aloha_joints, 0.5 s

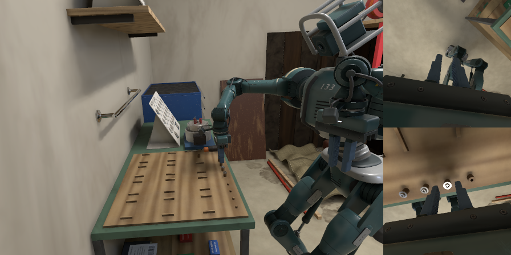R joints 89 46 -104 107 -95 76 -112, 430 -189 47, -1 0 -100, -10 -99 0, 32. L joints 97 86 -68 126 109 -113 61, 298 361 266, -1 0 -100, 30 -95 -1, 21. Torso joints 326. Base. Camera 703 823 536, -13 -94 -30, -99 16 -5
[1.695, 1.504, -1.190, 2.202, 1.896, -1.974, 1.072, 0.19, 1.547, 0.797, -1.818, 1.871, -1.654, 1.326, -1.954, 0.29, 0.326, 0.000, 0.000, 0.000]

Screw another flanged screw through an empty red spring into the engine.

[1.695, 1.504, -1.191, 2.202, 1.896, -1.974, 1.072, 0.19, 1.524, 0.792, -1.828, 1.862, -1.681, 1.305, -1.949, 0.29, 0.326, 0.000, 0.000, 0.000]
